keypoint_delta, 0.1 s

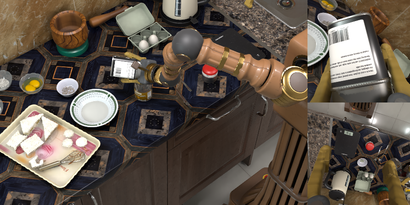R 334 1141 1336, 0 100 0, -79 0 -61, 100. L -129 1414 1270, -74 38 55, 16 -70 70, 81. Camera 1570, -2 79 62, 100 2 0

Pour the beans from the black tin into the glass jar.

R500500500500500500500500500 L505504499497499490494477512
